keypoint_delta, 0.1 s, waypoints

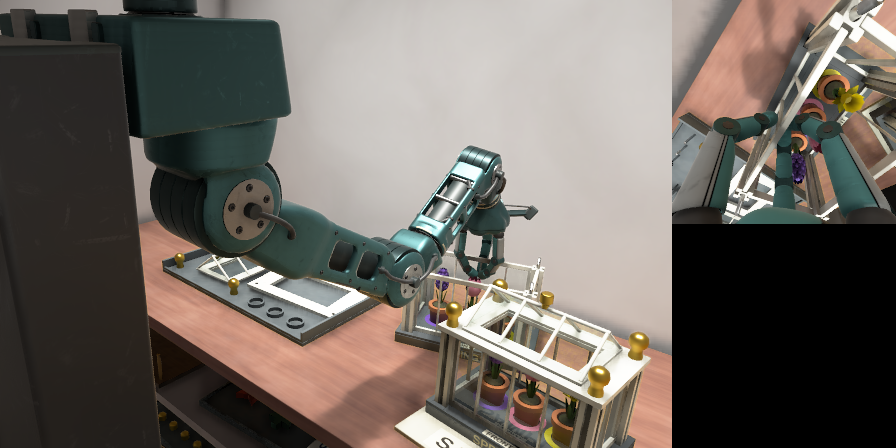R 294 452 1000, 5 100 4, -47 6 -88, 7, tips 0 -18 152, 7 4 151, -9 5 153. Base. Camera 573, 1 34 94, 100 -2 0

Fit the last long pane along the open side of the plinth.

R501500500504499512492500488t500493500i510506501m491505500 B500500500
